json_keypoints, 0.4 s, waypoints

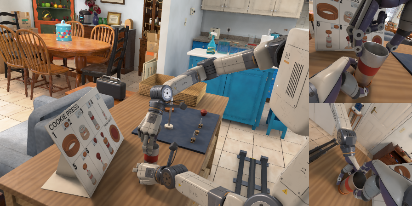R 527 -89 129, 1 1 -100, 27 96 1, 48, tips 12 14 124, 24 77 126, 6 76 125, -10 43 56, -22 42 51. L 525 -85 20, -5 -74 -67, -100 6 0, 58, tips 13 -11 124, 24 -84 125, 7 -84 125, -11 -43 56, -22 -42 51. Base. Camera 483 718 656, 5 -92 -38, -99 -9 8
{"right": {"points": [525.9, -90.1, 249.0, 517.8, -121.8, 128.7, 535.8, -56.3, 129.4], "thumb": [12.3, 13.9, 124.2], "index": [24.2, 77.4, 125.6], "middle": [6.3, 76.3, 124.9], "ring": [-10.3, 43.2, 55.9], "little": [-22.0, 42.1, 51.0]}, "left": {"points": [530.1, 4.0, 99.9, 485.5, -82.7, 19.8, 563.7, -87.5, 19.7], "thumb": [13.3, -10.6, 124.2], "index": [24.0, -83.7, 125.4], "middle": [6.6, -84.3, 125.3], "ring": [-10.5, -42.9, 56.1], "little": [-22.0, -41.6, 50.9]}, "base": [0.0, 0.0, 0.000]}

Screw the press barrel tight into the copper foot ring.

{"right": {"points": [525.1, -90.1, 248.5, 516.6, -113.7, 128.2, 535.3, -64.6, 128.7], "thumb": [22.4, 30.4, 122.2], "index": [22.3, 67.7, 123.7], "middle": [6.0, 68.5, 123.2], "ring": [-10.5, 43.1, 55.6], "little": [-21.6, 42.0, 51.0]}, "left": {"points": [530.1, 4.5, 98.8, 493.8, -83.0, 18.6, 557.0, -86.2, 18.5], "thumb": [19.8, -43.7, 117.7], "index": [22.4, -66.8, 123.3], "middle": [5.6, -68.7, 122.3], "ring": [-10.7, -43.2, 56.0], "little": [-21.7, -41.6, 50.9]}}
